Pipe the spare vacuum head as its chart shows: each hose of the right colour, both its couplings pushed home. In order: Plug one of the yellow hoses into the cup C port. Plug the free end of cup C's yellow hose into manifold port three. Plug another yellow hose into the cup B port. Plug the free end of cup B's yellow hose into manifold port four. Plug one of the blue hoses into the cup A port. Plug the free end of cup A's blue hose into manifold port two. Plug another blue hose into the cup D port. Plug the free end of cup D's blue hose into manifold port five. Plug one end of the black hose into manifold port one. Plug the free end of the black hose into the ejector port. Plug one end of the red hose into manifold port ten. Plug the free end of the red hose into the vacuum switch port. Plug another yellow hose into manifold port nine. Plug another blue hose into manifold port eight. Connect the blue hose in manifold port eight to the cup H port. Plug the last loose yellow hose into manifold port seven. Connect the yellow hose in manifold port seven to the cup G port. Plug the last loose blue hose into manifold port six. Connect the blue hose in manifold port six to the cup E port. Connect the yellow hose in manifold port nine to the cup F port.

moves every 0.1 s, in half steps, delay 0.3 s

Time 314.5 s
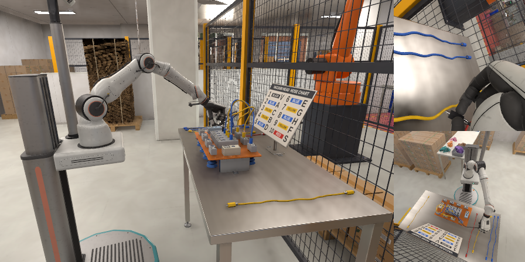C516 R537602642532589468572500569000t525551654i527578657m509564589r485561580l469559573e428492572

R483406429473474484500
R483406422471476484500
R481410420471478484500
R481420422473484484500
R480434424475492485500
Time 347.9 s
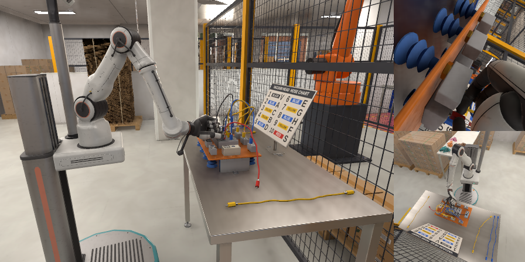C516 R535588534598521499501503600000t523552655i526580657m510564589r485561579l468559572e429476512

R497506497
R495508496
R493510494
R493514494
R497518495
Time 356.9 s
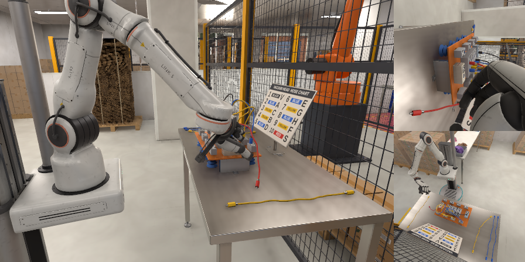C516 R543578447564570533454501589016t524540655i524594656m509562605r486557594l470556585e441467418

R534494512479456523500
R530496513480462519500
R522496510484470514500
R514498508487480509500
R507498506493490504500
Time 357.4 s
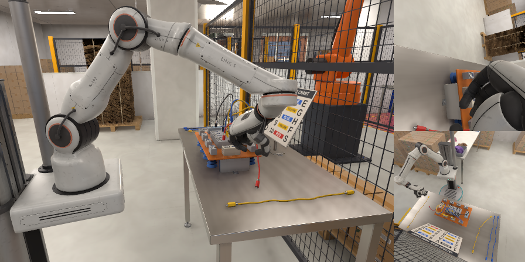C516 R551577450530587539421500561016t524540655i524594656m509562605r486557594l470556585e465482420

hold
hold
hold
R509512513498496501500
R519532526495492505500
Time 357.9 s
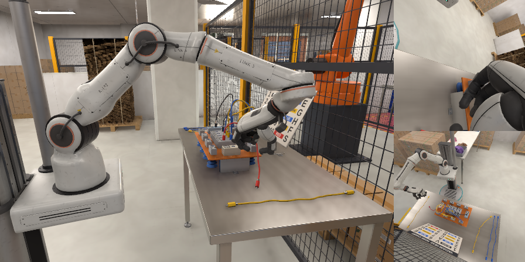C516 R553578451522591536415500553016t524540655i524594656m509562605r486557594l470556585e471487422

R532556542490486507500
R538572550486484506500
R537580554484484506500
R530580548484484504500
R521566537487488501500
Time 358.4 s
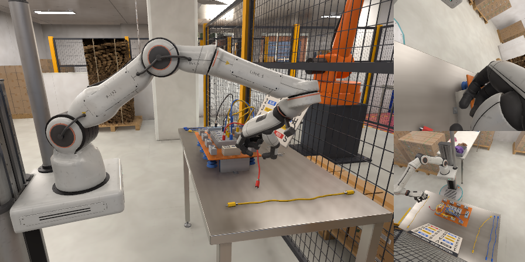C516 R559589459514594531410499544016t524540655i524594656m509562605r486557594l470556585e482501427

R512546522492492500500
R504522509496496499500
hold
hold
hold
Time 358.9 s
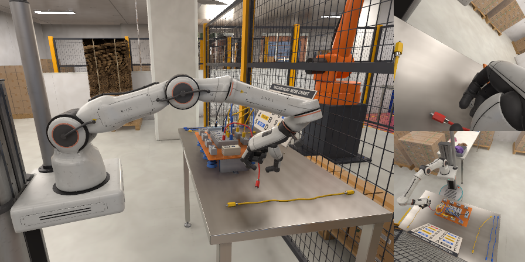C516 R564604467508597523406499535016t524540655i524594656m509562605r486557594l470556585e490520434

R496514501496498501500
R493532502491498502500
R490544505491498502500
R490544505493498502500
R492542506
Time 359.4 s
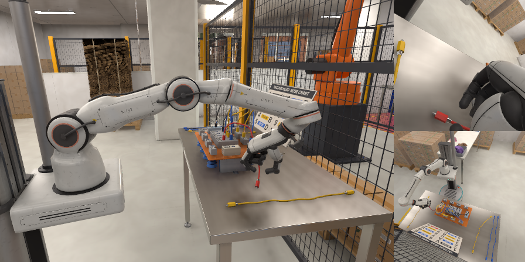C516 R563608467507598520406500534016t524540655i524594656m509562605r486557594l470556585e491523436

R496534505498500499500
R498526501
R498518501
R498510501
hold
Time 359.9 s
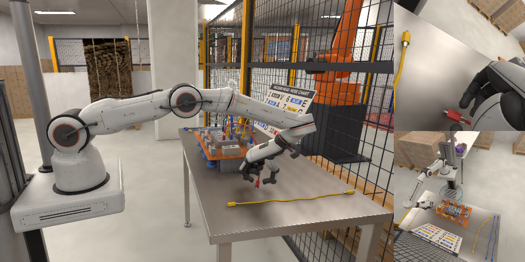C516 R562618468506599516406500533016t524540655i524594656m509562605r486557594l470556585e492528438

hold
hold
Rt500505500i500495500
hold
Ri500495500
Ri501495500
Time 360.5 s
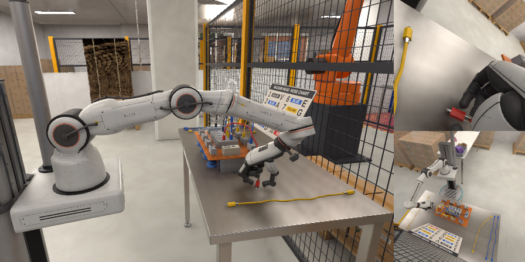C516 R562621469506598516406500533015t524541655i524593657m509562605r486557594l470556585e492529438

R498498499t500501500i501495500
Rt500502500i501495500
Rt500503500i500495500
Rt500504500i500495500
Rt500504500i500494500
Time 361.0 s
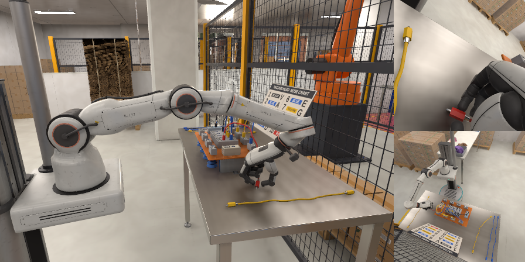C516 R562621469506598516406500533007t524546655i526585657m509562605r486557594l470556585e492529438

Rt500504499i501494499
Rt500500499i500498499
Rt501502498i501497497m500500497r500500497l500500498
Rt501505497i501495496m500499495r500500496l501500496
Rr500500496
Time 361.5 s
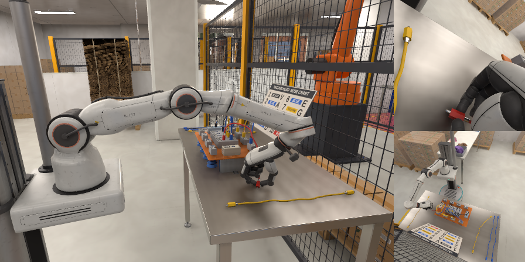C516 R562621469506598516406500533001t524549655i526581658m509562605r486557594l470556585e492529438

Rt501506498i501494498m500500495r500500496l501501496
Rm500500495r500500496l501501496
Rr500501496
Rm500500496r500501496l500501497
Rm500500496r500501496l500501497
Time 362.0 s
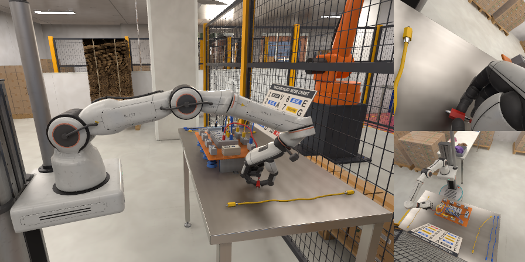C516 R562621469506598516406500533000t524549654i526580657m509562598r486557587l470557579e492529438

R498494499t502511495i502489494m500501496l500501497
R498490499t502519491i503482489m500502498r499502498l500501498
R499486498t503523489i504479487m500502498r499502498
R497484497t503523489i502478487m500501498r499502498l500501499
R496480499502500501500i500478486r500502498l500500499
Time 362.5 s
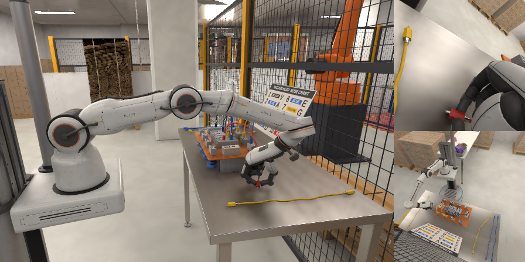C516 R562620469506598516406500533000t525550654i528579657m509562592r486559582l470558574e492528438

R496476499504502501500m500500498l500500499
R496464501507508498500l500500499
R493446504513512498500
R488420513522516496500
R483404524527522493500
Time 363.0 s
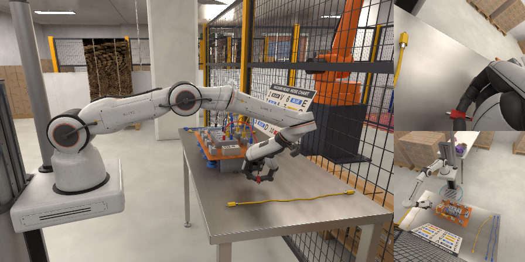C516 R562615468506598518406500534000t523551653i526579657m509564589r486561580l469559573e492526437

R477398537529524492500
R474398547529522492500
R472400554529522492500
R468404560527522491500
R465410565528522489500
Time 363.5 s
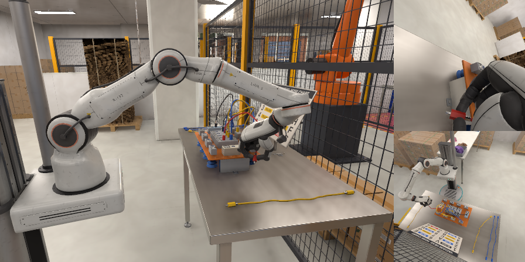C516 R558592476518591536414496551000t523551653i526579657m509564589r486561580l469559573e482502432

R461416570529522485500
R457432571528522483500t506522489r499500499
R457456565522520481500
R455490554514516479500
R453520547509512477500
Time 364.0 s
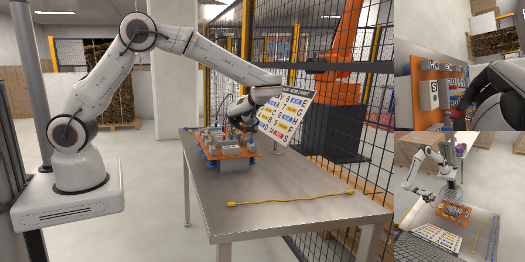C516 R550566496540575552428491569000t523551653i526579657m509564589r486561580l469559572e457475432

R456534537504510478500
R466532524501506484500
R476522512501504490500
R488510505
hold
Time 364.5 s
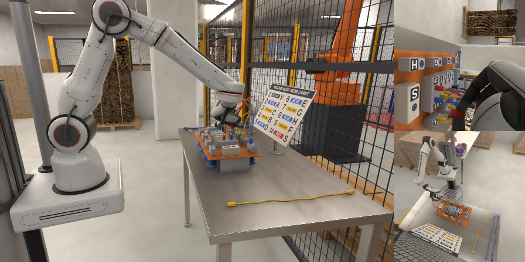C516 R540569508560563550436499577000t525551654i526579657m509564589r485561579l468559572e442467434

hold
hold
hold
hold
hold
